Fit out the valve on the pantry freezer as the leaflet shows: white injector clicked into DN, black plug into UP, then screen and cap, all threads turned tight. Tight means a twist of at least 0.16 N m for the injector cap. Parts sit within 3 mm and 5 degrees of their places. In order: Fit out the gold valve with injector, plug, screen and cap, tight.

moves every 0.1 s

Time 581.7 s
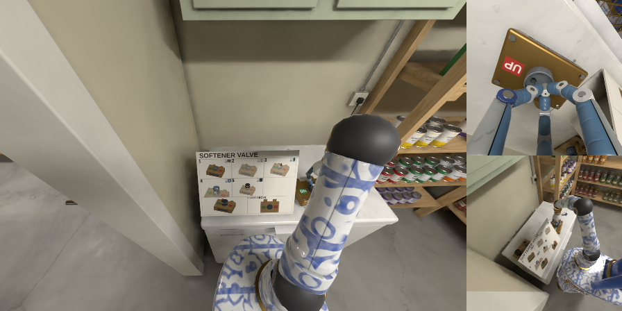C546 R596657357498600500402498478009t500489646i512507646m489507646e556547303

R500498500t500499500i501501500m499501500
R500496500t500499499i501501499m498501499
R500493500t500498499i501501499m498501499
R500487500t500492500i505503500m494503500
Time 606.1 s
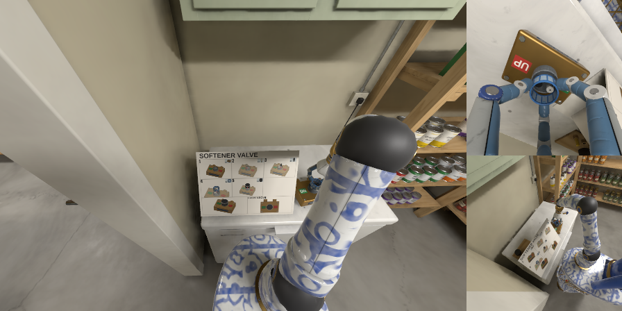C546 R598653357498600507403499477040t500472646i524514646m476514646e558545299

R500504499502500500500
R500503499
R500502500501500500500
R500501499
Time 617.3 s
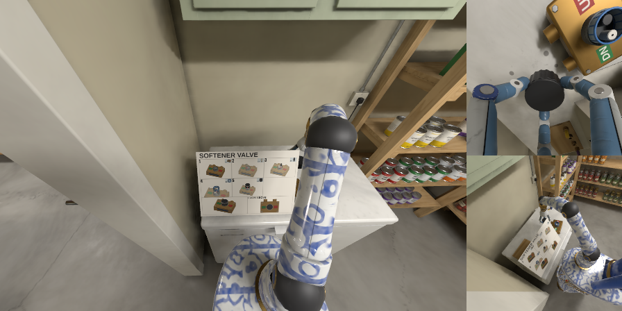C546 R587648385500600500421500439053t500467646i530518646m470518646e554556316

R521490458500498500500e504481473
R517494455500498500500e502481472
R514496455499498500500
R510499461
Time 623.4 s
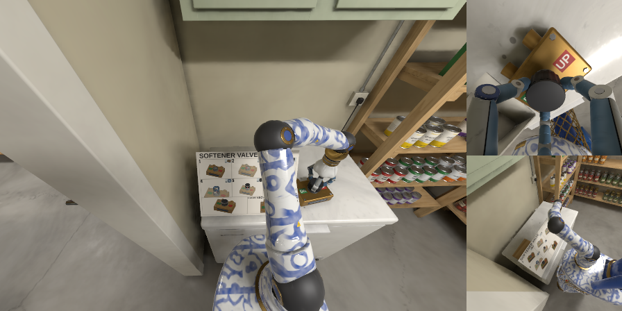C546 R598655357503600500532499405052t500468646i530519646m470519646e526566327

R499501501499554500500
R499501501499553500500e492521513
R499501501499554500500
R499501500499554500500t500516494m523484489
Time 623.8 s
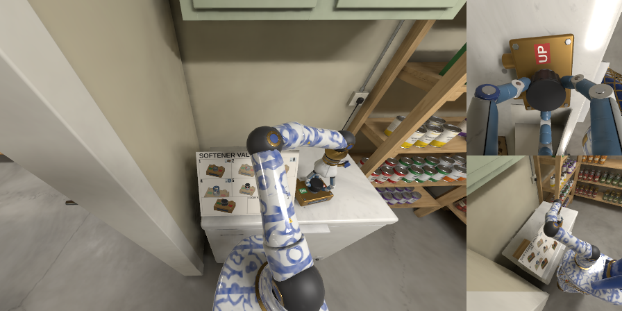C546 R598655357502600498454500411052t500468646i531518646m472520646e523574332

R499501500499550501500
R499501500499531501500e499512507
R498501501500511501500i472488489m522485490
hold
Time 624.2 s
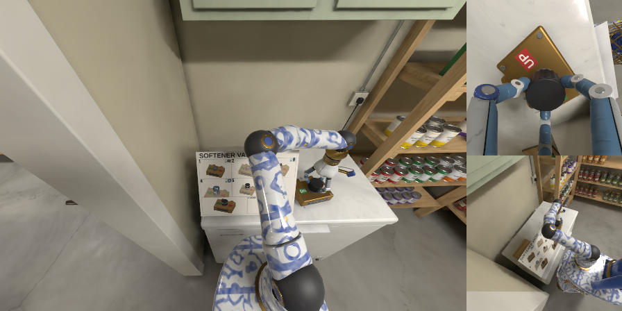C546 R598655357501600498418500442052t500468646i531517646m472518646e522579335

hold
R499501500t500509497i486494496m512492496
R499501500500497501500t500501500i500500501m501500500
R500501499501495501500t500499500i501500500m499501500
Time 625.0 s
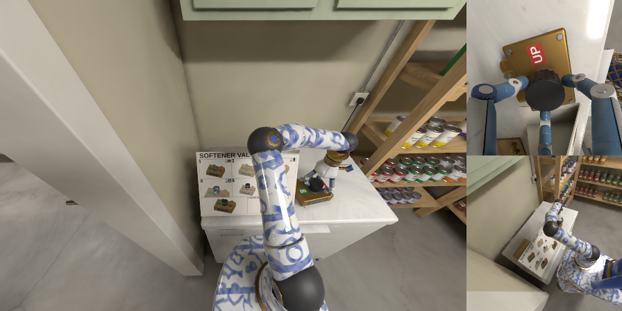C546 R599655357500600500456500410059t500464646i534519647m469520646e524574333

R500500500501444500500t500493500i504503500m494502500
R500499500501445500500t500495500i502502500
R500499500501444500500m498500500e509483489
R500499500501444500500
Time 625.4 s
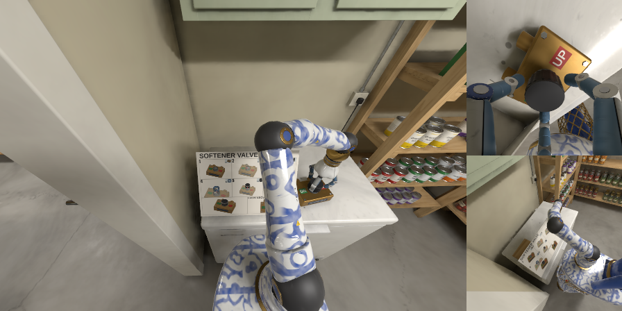C546 R598656357500600500526500403069t500458646i537521647m464522646e527567328

R500500500501444500500
R500499499501444500500
R500499500500445500500e512487488
R500499500500444500500
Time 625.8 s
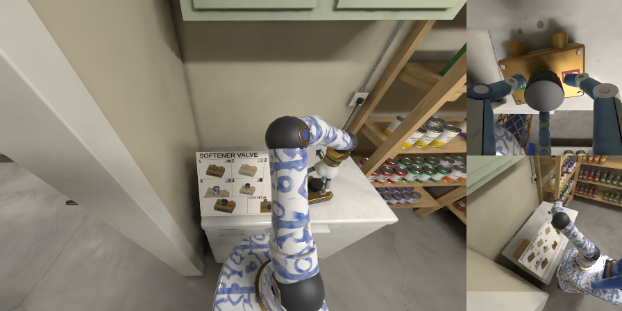C546 R598655357500600500589500454069t500458646i537521647m464521646e533560322

R500500500501444500500
R501499500501444501500
R500499500500445501500e513491490
R500500500500445500500
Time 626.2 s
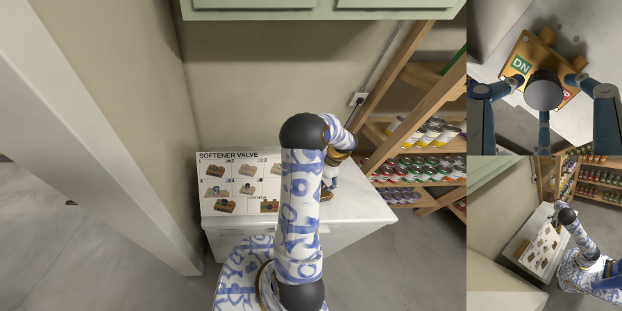C546 R598655357500600500594500534069t500458646i537521647m464521646e539554317

R500500500501445500500
R501499499501444501500
R500499500500445501500
R500499501500445500500e510495492
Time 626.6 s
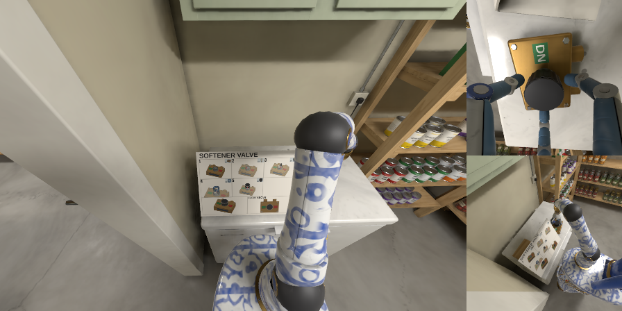C546 R598655357500600500530500595069t500458646i537521647m464521646e545551312

R500500500501445500500
R500500500501444501500
R500500500500445501500
R500499500500445500500
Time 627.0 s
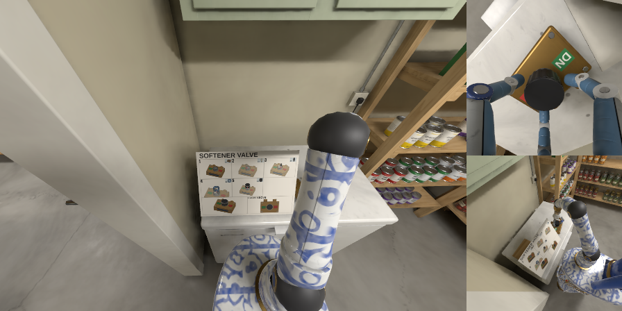C546 R598655357500600500450500587069t500458646i537521647m464521646e550549308

R500499500501444500500
R500499499501444501500e508498494
R500500500500445501500
R500500500500445500500
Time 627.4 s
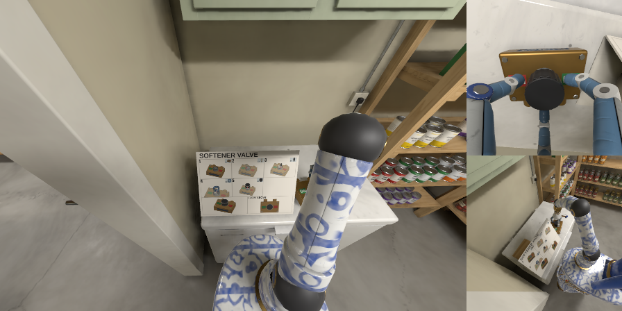C546 R598655357500600500402500522069t500458646i537521647m464521646e554548306

R501500500501445500500
R500499500501445500500
R500499500500448500500
R500500500500467500500
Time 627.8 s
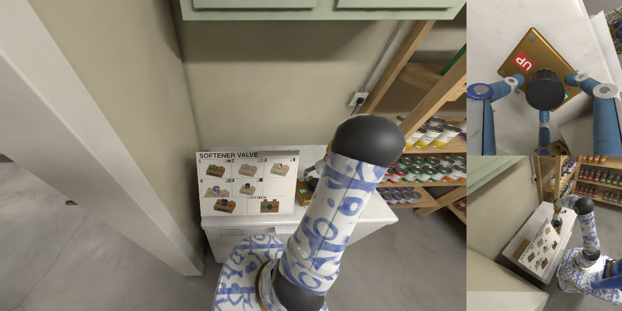C546 R598655357500600500414500448069t500458646i537521647m464521646e558547303

R500500500500488500500
hold
hold
Rt500502500i498499500m502499500
Rt500505500i496498500m504498500
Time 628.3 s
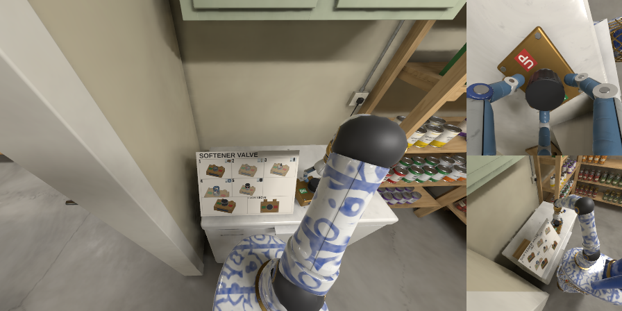C546 R598655357500600500417500445067t500459646i536521647m464521646e558547302

Ri496498500
Rt500505500i496498500m504498500
Rt500504500i496498500m503498500
Rt500504500i496498500m503497500
Rt500504500i499499500m503498500
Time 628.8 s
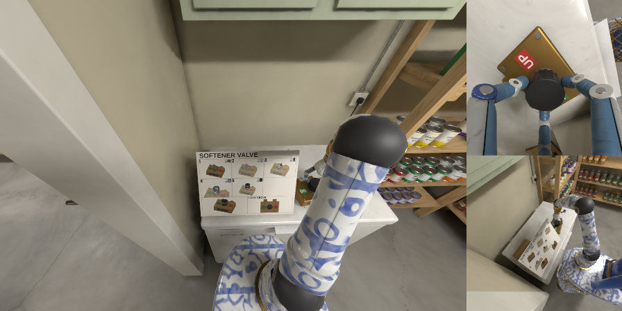C546 R598655357500600500416500445056t500465647i532519647m469518646e558547302

Rt500501500i499499500m500499500
Rt500507498i489494497m509495498
Rt500515495i480488492m519489493
R500500500500503500500t500520492i474485488m525486489
R500500500500522500500t500519493i475485489
R500500500500542500500
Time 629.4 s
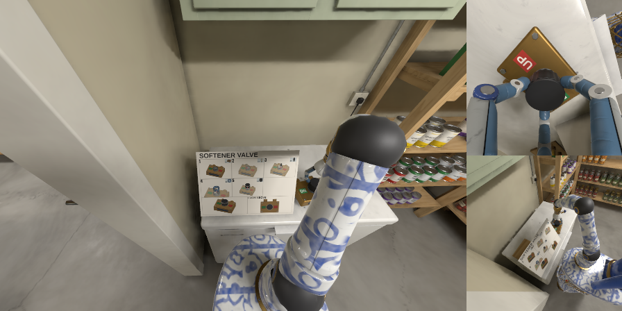C546 R598655357500600500414500450052t500467646i530518646m471517646e558547303

R500499500500552500500m523486490
R500499500500554500500e489502508
R500500500499554500500i475486489
R500500500499554499500
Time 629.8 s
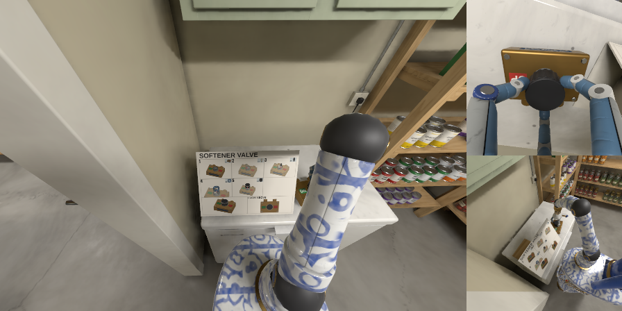C546 R598655357500600500403500523052t500467646i531517646m471517646e554548306

R500500500499554499500
R499499500500554500500
R499500501500553500500
R500500501499554499500e488504510
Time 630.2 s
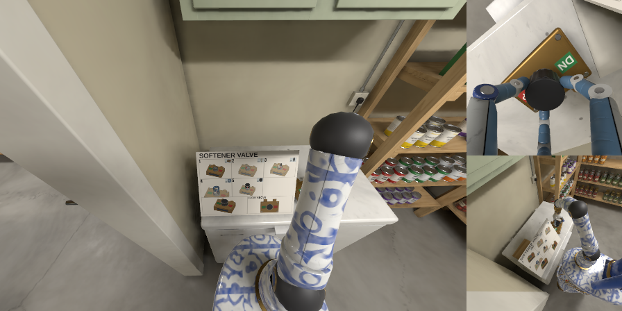C546 R598655357500600500448500586052t500467646i531517646m471517646e550549308

R500500501499554499500
R500500501500554500500
R500500500500554500500e487506510
R500500501499553500500
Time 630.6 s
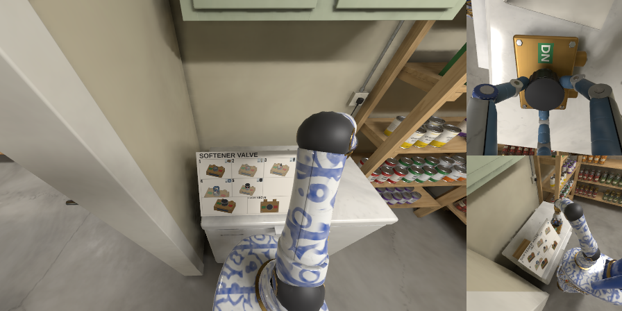C545 R598656357500600500535500594052t500466646i531517646m471516646e545551312

R500500501499554500500
R500500501499554500500i476488490m523488490
R500500501499554499500
R500500501499554499500e485510512
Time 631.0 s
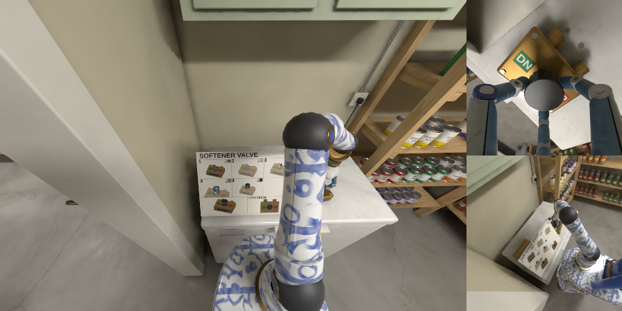C546 R598656357500600500591500541052t500466646i530517646m470516646e540554317

R500500501500554500500
R500500501500554500500
R500500500499553500500t500520493i477486491e485514514
R501500500499554500500
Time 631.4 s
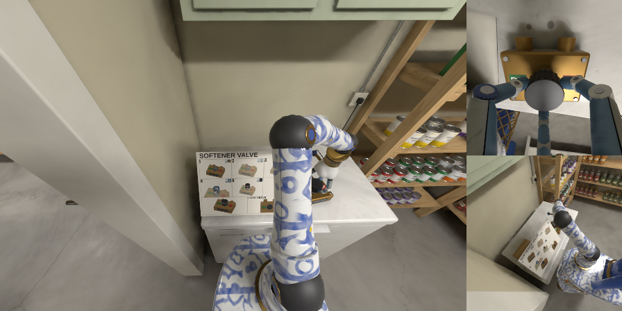C546 R598656357500600500593500463052t500466646i530517646m470516646e533559322

R501500500499554500500
R501500500499554500500
R500500501499554500500e488518514
R500500500499554500500
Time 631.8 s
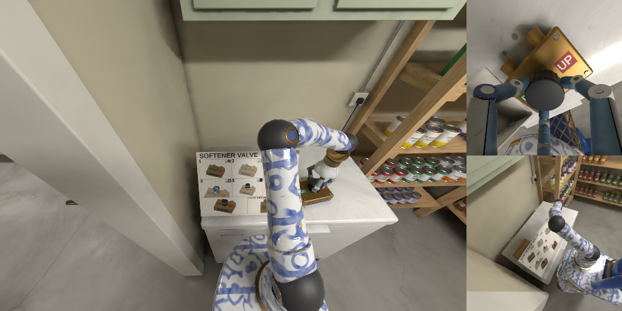C546 R598656357500600500547500412052t500467646i530517646m470517646e528565327

R501500500499554500500
R501500500499554500500
R501500500499554500500e492520512
R501500500499554501500
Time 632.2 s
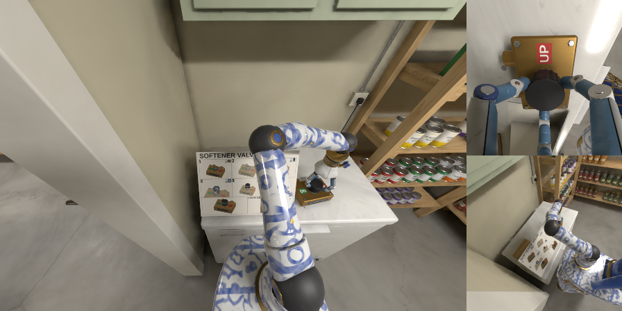C546 R599656357501600500460500408052t500467646i530518646m471517646e524573332

R500500499499554501500
R500500499499550500500
R500500499499531500500
R500500500500512501500e500506503
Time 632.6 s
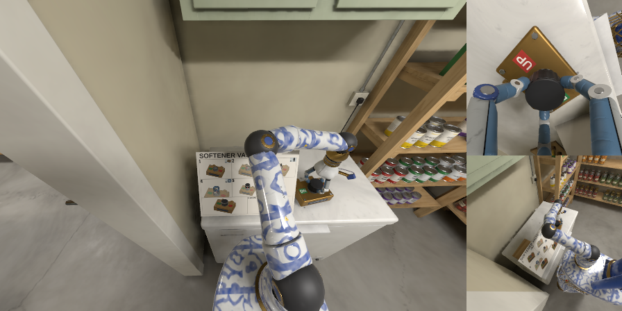C546 R599656357501600500412500452052t500467646i530517646m471517646e522579335

hold
hold
R500500499500499500500t500514495i482488493m518490493
R500500499500497500500t500505499i494496499m506497499
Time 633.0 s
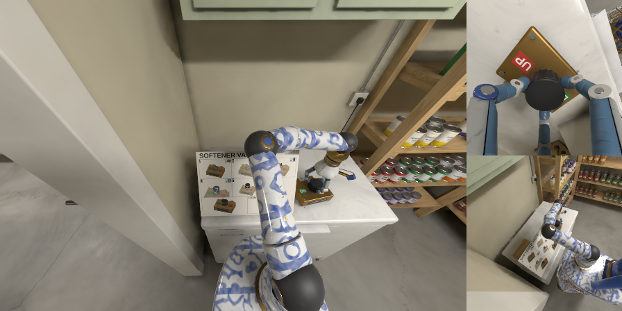C546 R599656357500600500411500454052t500467646i530518646m471517646e522579335

R500500499500495500500t500499500i501500500m500501500
R500500499500491501500t500499500i501501500m499501500
R500500500500474501500t500499500i502501500m499501500
R500500500501457500500t500498500i502501500m499501500
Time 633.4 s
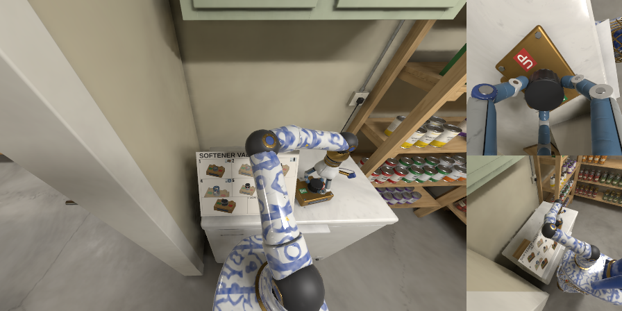C546 R599656356500600499423499437057t500464646i532519646m468518646e523577334

R500500500501449500500t500494500i505502500m496503500e505484492
R500499499501447500500t500494500m495504500
R500500500501446500500t500495500m496503500
R500500500501446500500m498501500e508484490
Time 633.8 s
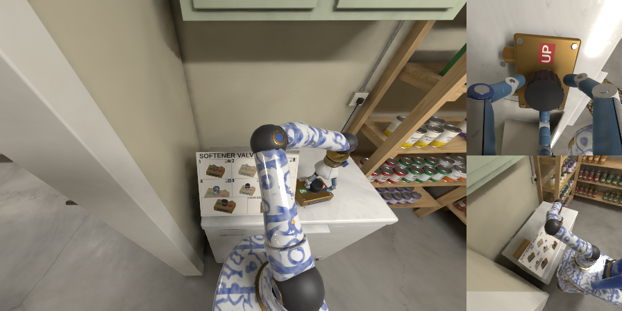C546 R599656356500600500489500401067t500459646i536520646m464521646e526570330

R500499500501447500500
R500499500501447500500
R500499500501446500500e510485488
R500500500501446500500
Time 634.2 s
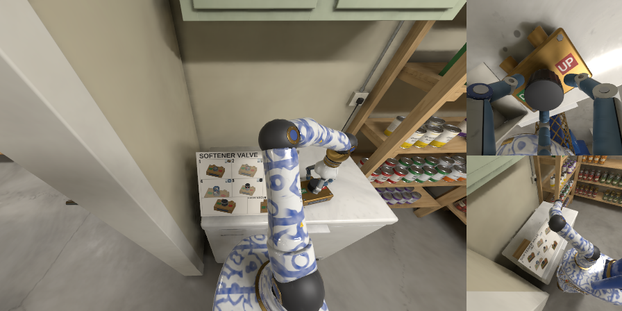C546 R599656357500600500563500422068t500458646i536521646m464521646e530563326

R500500500501447500500
R500499500500447500500
R500499500500447500500
R500499500501446501500e513490489
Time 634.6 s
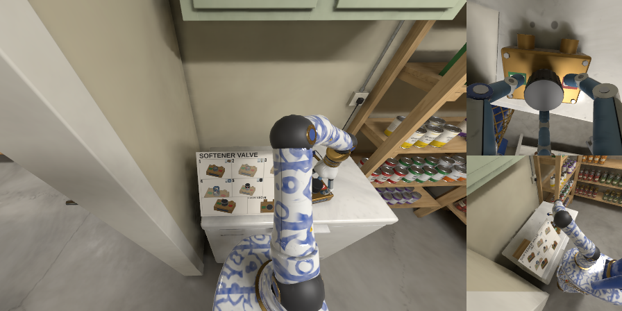C546 R598656357501600500600499490068t500458646i536521646m464521646e536557320

R500499500501447501500
R500500500500447500500
R500500500500447500500
R500499500501447501500
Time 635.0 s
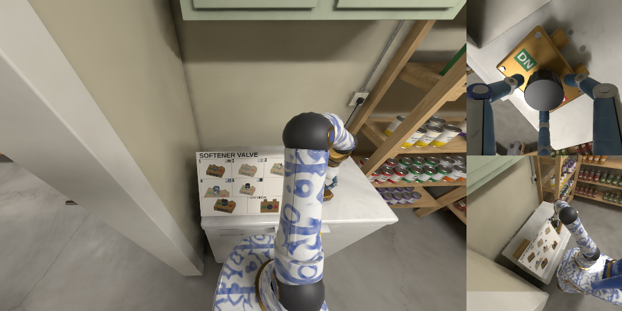C546 R598656357500600500577500564068t500458646i536521646m464521646e541553315

R500499500501447501500
R500500500500446500500
R501500500500447500500e510496493
R500499500501447501500
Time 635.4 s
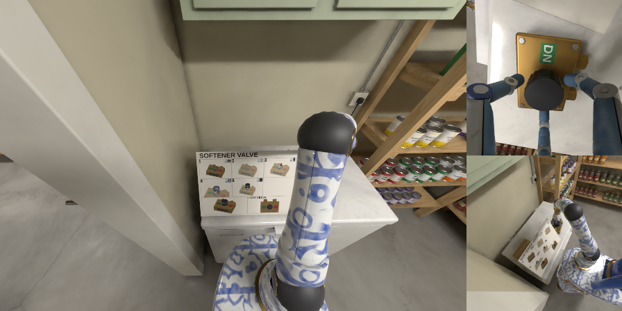C546 R598656357500600500508500600068t500458646i536521646m464521646e547550311

R500499500501447501500
R500500500500447500500
R500500500500447500500
R500500500500447500500
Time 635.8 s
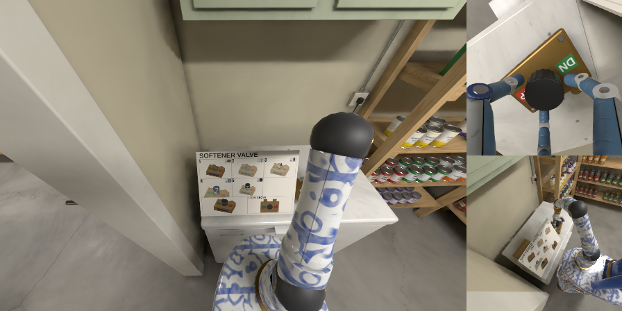C546 R598656357500600500435500576068t500458646i536521646m464521646e551549307

R501500500501446500500
R500499500501447501500e507498495
R500499500500447501500
R500500500500446500500
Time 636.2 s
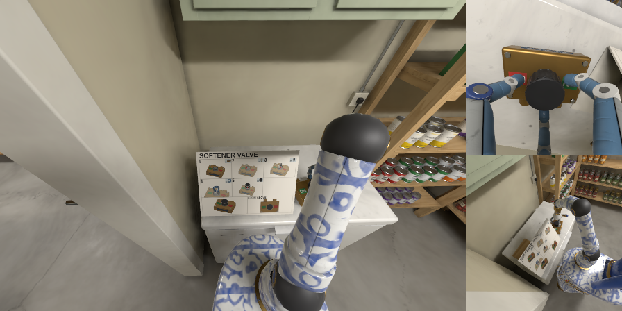C546 R598656357500600500400500507068t500458646i536521646m464521646e555548305

R500500500500446500500
R500500500500450501500
R500500500501469501500
R500500500501488500500
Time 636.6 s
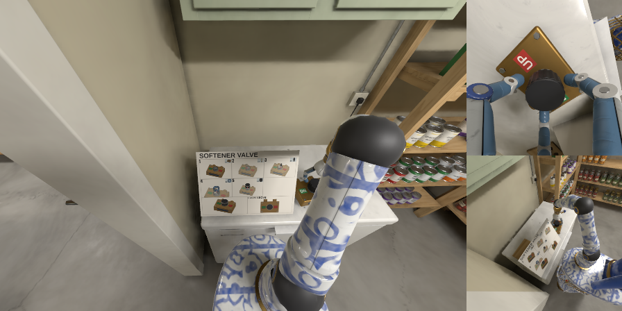C546 R598656357500600499416499446068t500458646i536521646m464521646e559547303

hold
hold
Rt500502500i498499500m502499500
Rt500504500i496498500m504498500
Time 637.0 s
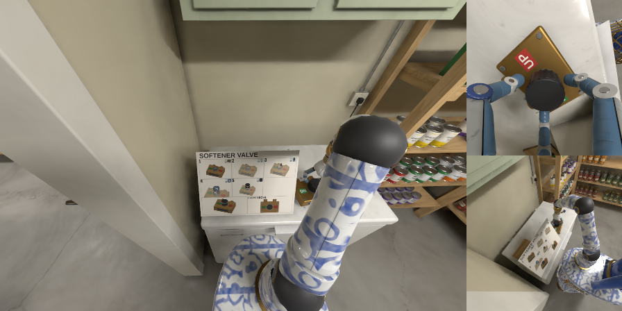C546 R598656357500600500418500443067t500458646i536520646m464521646e559547302

Rt500504500
Rt500504500i496498500m504498500
Rt500504500i496498500m504498500
Rt500504500i496498500m504498500
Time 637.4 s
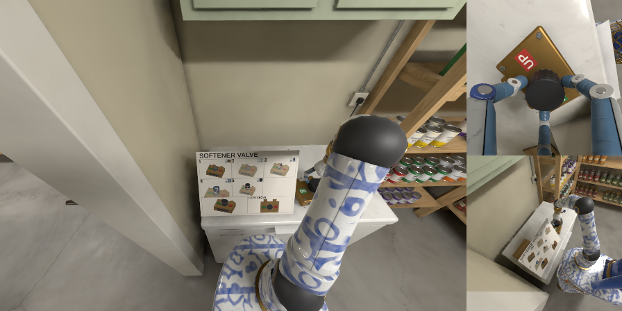C546 R598656357500600500418500443058t500464646i532518647m468518646e559547302

Rt500504500i500501500m504498500
Rt500504500i501500500m499500500
Ri495497499m504497499
Rt500510497i484491495m514492495
Rt500517494i475486490m524486490
Rt500519493i474485489m526485489
R500499500500504500500m525486489
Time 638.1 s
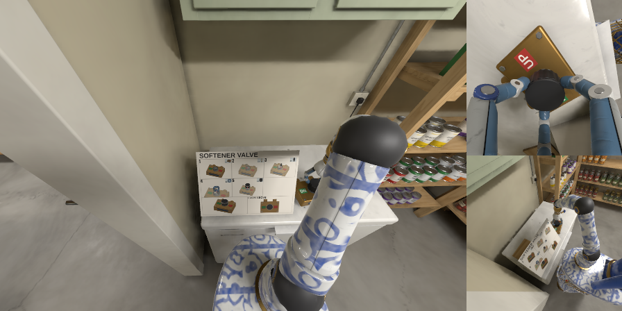C546 R598656357500600500418500443052t500467646i530518646m471517646e559547302

R500499500500523500500
R501500499499544500500
R500500499499554500500
R500499500500556499500
